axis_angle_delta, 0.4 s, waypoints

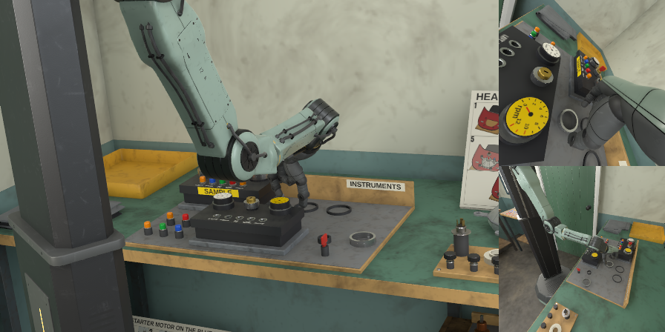R 546 354 77, 14 11 -98, -14 99 9, 44, tips 19 13 149, 19 99 150, 8 52 90, -13 48 79. Base. Camera -476 -1279 747, 47 83 -29, 85 -51 -9

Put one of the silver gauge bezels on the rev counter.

position: 0.0 0.9 -3.3; rotation: -0.62 0.79 0.00 9.9; gripper: 4.4; thumb: 0.0 0.0 0.0; index: 0.0 0.0 0.0; middle: 0.0 0.0 0.0; ring: -0.1 0.1 0.0
base: 0.0 0.0 0.0
